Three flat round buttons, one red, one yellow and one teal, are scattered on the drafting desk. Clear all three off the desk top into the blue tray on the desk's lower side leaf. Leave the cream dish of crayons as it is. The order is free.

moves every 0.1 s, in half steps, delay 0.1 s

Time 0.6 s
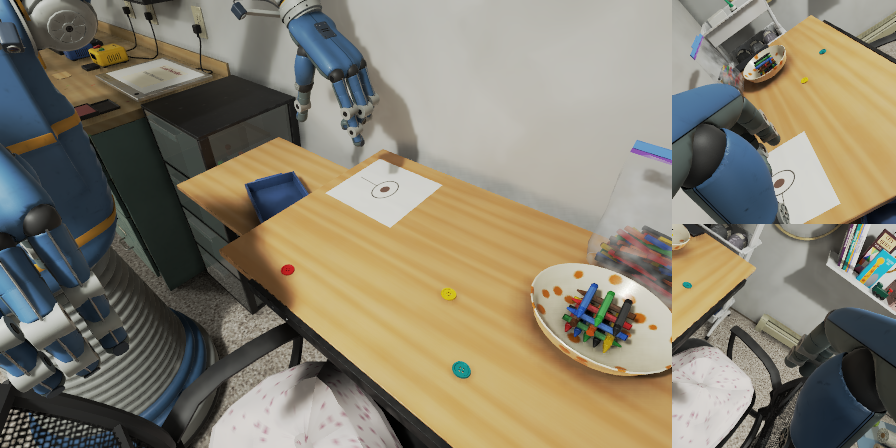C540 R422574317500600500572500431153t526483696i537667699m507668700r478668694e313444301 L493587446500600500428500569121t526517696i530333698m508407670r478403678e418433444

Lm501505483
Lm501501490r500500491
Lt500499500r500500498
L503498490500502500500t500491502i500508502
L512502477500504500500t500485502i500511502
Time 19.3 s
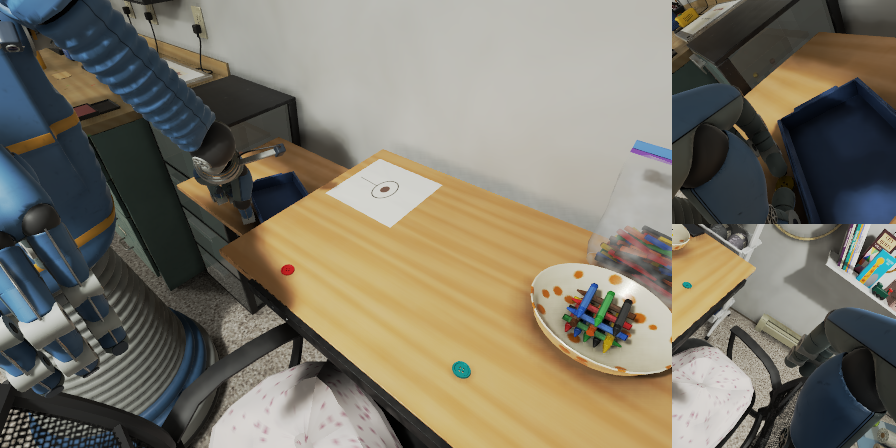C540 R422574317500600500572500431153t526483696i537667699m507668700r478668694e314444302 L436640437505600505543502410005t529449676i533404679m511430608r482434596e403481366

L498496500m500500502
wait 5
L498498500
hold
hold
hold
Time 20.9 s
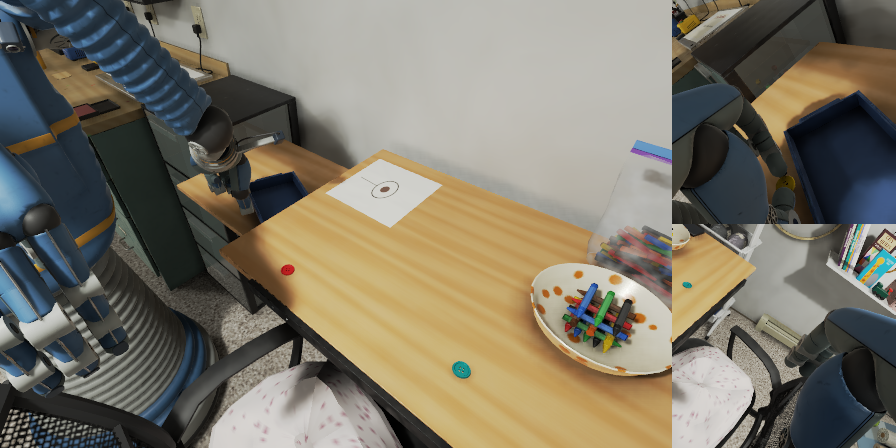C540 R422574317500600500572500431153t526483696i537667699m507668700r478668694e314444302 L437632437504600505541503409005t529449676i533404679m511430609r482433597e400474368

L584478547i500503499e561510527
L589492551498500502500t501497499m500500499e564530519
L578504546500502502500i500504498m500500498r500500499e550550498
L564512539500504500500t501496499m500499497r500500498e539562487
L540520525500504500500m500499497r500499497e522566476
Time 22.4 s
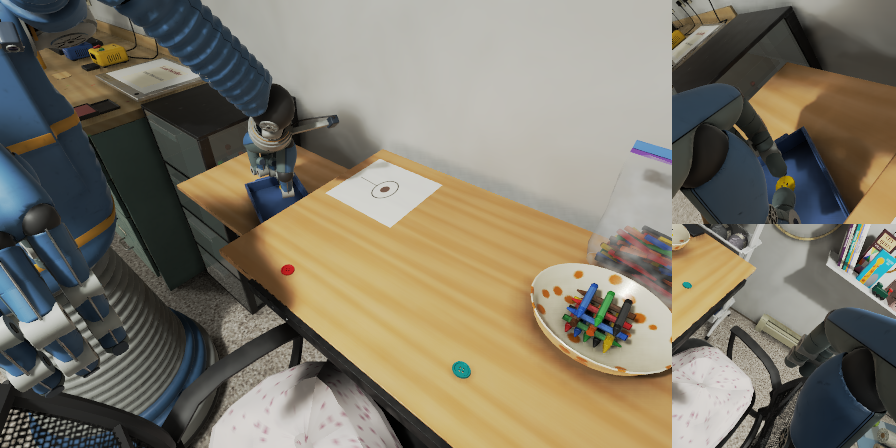C540 R422574317500600500572500431153t526483696i537667699m507668700r478668694e313444301 L460632450499600502539502408006t530449676i532405679m511430608r482433596e416482373

L498540504e510556481
L498536500e513546489
L498528500e514534495
L498520500i501504498m500500499e510526497
L496514500i500503499r500500499e508520497
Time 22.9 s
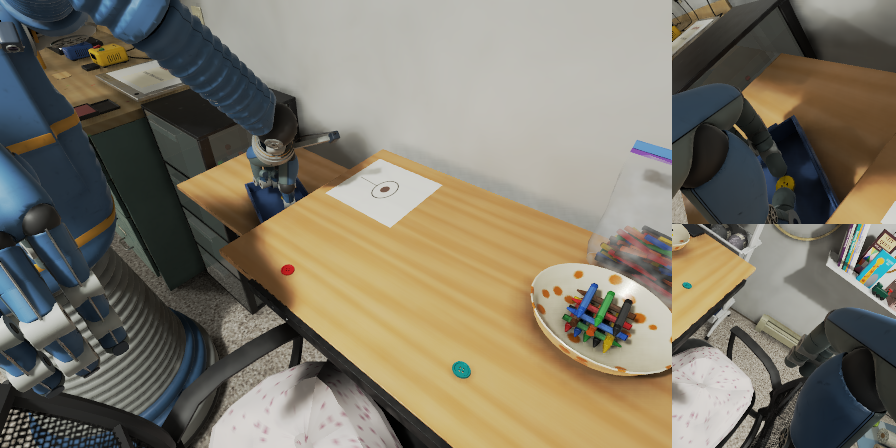C540 R422574317500600500572500431153t526483696i537667699m507668700r478668694e313444301 L460642451499600502539502408006t529449676i532405679m511429609r482433597e419492370

Lt500499500i500501500r500500499e506514499
Lt500501500i500499500m500500501r500500501
Lt500502500i500497500r500500501
Lt500504500i499496500
Lt500505500i499493500m500500504r500501504
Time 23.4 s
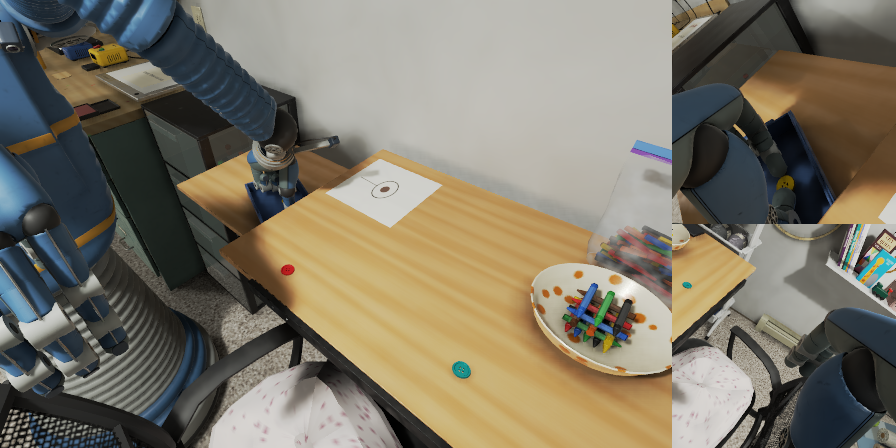C540 R422574317500600500572500431153t526483696i537667699m507668700r478668694e313444301 L460644451499600502539502408007t529450676i532404679m511430609r482433597e419493370

Lt500503500m500501507r500502506
Lm499500507r500502507
Lm499500505r500501505
Lm500500503r500500503
Lt500499500m500500502
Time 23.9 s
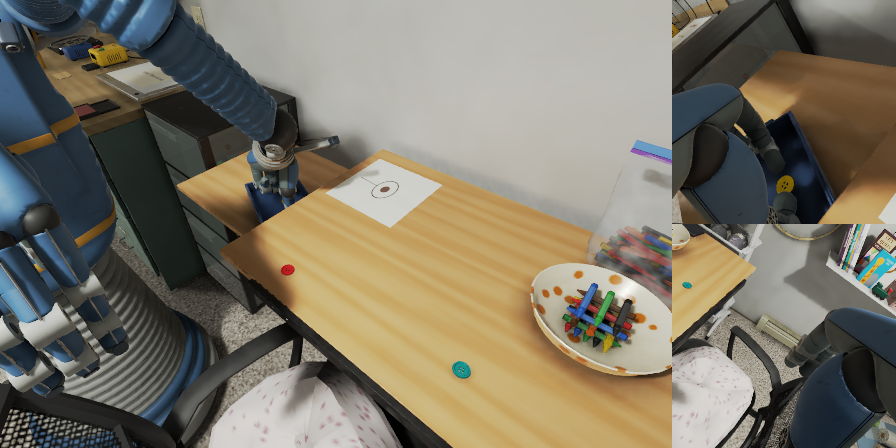C540 R422574317500600500572500431153t526483696i537667699m507668700r478668694e313444301 L460644451499600502539502408015t529454676i531397679m510430617r482436605e419493370

Lr500500501
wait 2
L498486500
L498472500
L498454500
L496440500500498500500
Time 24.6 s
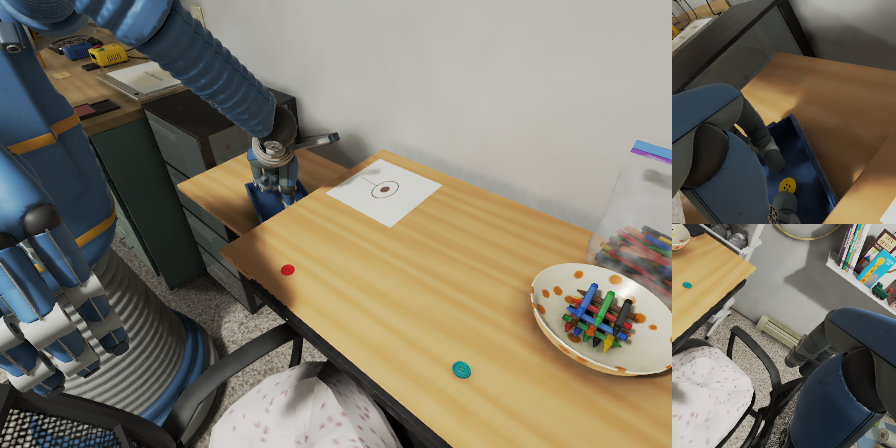C540 R422574317500600500572500431153t526483696i537667699m507668700r478668694e313444301 L460640451499600502539502408014t529453676i531396679m511430619r482436606e418490370

L498434498500490500500
L500430498500480500500t500503500i499497500
L503426492500470500500
L509420485500462500500
L520420470500458500500i500499499
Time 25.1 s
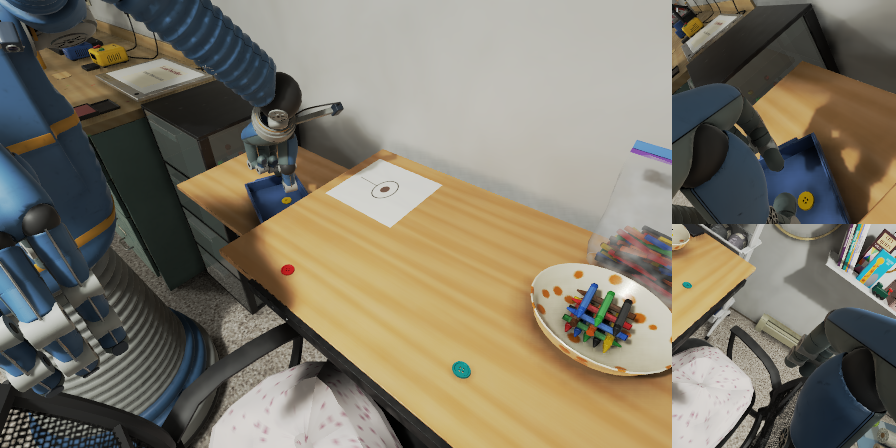C540 R422574317500600500572500431153t526483696i537667699m507668700r478668694e313444301 L460625450500600502552502414018t529456676i531394679m511430619r482436606e414482372

L528428457500456502500
L535442445498456502500
L541456436498456502500
L544468430498456500500
L548478426498456500500
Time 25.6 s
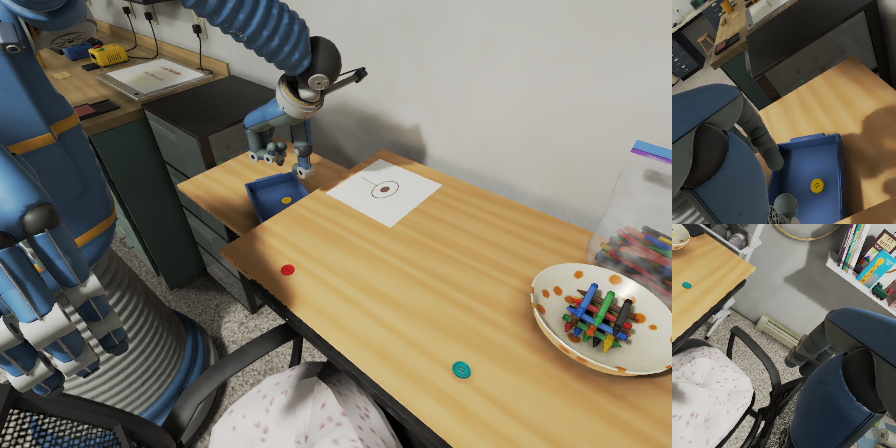C540 R422574317500600500572500431153t526483696i537667699m507668700r478668694e313444302 L468611438499600502578503438018t529456676i531393678m511430619r482436606e416479375

L548488426498456498500
L548494426496458498500
L548500426496458498500
L548498424496456498500
L548500424496456498500
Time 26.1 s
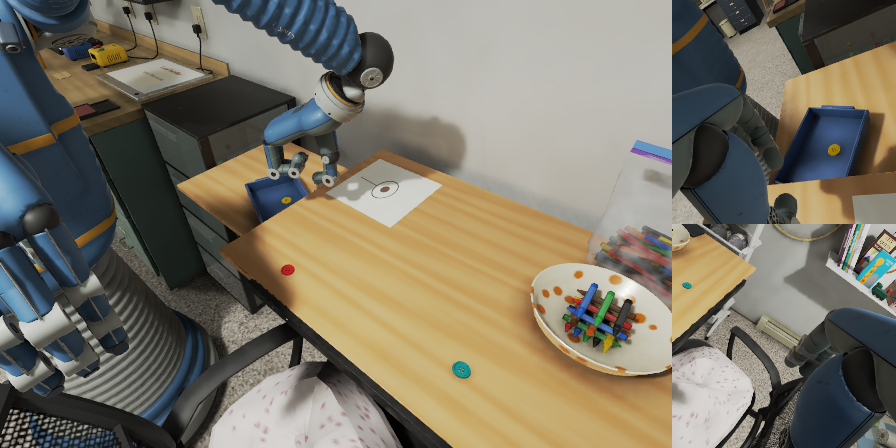C540 R422574317500600500572500431153t526483696i537667699m507668700r478668694e313444302 L479610421498600503595503469018t529456676i531393678m511430619r482436606e425484379

L548500424496456498500
L548500424496456498500
L548500424496456496500
L548500426494456497500
L548500426494458497500
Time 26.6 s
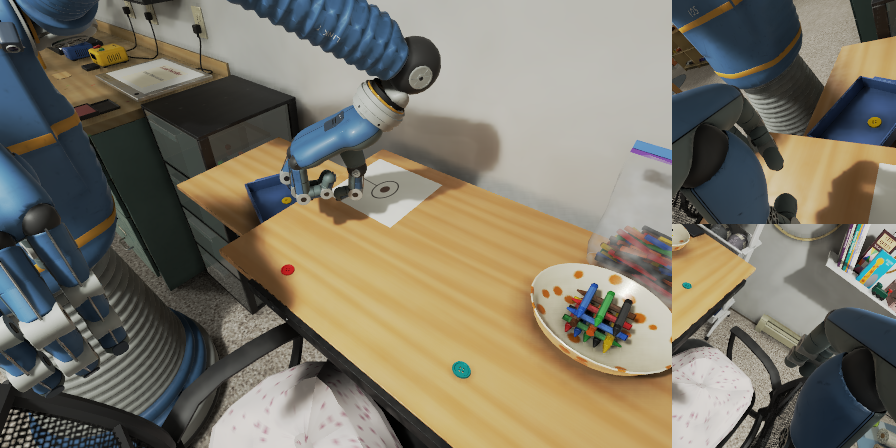C540 R422574317500600500572500431153t526483696i537667699m507668700r478668694e313444302 L492610402497600502600503507018t529456676i531393678m511430619r482436606e437493386

L548500426496456496500
L548500424496456496500
L548500422496456496500
L548500424496456496500
L546500424496456496500
